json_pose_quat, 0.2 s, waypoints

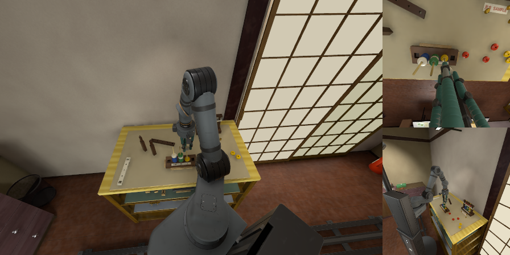R 421 -207 176, 0 0 -100, 22 -98 0, 32. Base. Camera 2 116 866, 54 -46 -70, -65 -76 0
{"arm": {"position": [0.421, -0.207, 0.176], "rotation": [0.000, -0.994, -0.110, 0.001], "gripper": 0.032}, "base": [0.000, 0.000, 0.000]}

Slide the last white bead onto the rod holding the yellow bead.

{"arm": {"position": [0.422, -0.207, 0.132], "rotation": [-0.001, -0.994, -0.110, -0.001], "gripper": 0.000}}
